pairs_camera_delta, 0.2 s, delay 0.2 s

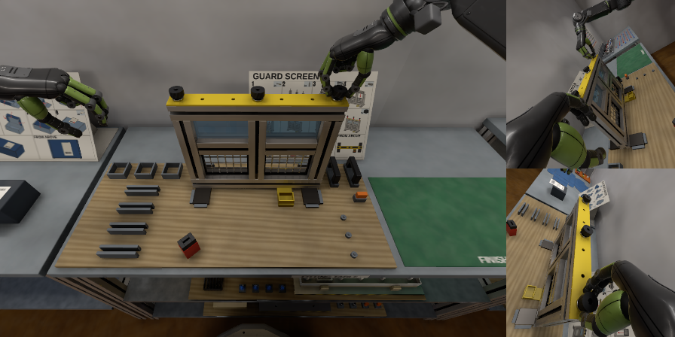R 190 -171 512, 1 66 75, -92 -29 27, 25, tips 13 26 124, 24 66 125, 6 66 125, -10 40 59, -21 39 53. L -322 -86 452, 32 53 79, -88 47 5, 43, tips 15 -18 125, 24 -76 125, 6 -75 125, -10 -41 66, -22 -39 60. Base. Head 0 49. Camera 626, 0 -66 -75

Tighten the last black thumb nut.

R: position x=+0 y=+0 z=-1 rotation rx=+0.4 ry=+28.8 rz=+33.4 grip=-15 thumb thumb_x=+3 thumb_y=+14 thumb_z=-4 index index_x=-1 index_y=-7 index_z=-2 middle middle_x=+0 middle_y=-6 middle_z=-2 ring ring_x=-1 ring_y=+2 ring_z=-2 little little_x=+0 little_y=+1 little_z=-1 | L: position x=+0 y=+0 z=+0 grip=+1 thumb thumb_x=+0 thumb_y=+0 thumb_z=+0 middle middle_x=+0 middle_y=+0 middle_z=+0 ring ring_x=+0 ring_y=+0 ring_z=-1 little little_x=+0 little_y=+0 little_z=+0 | base forward=+0 left=+0 turn_left=+0.0
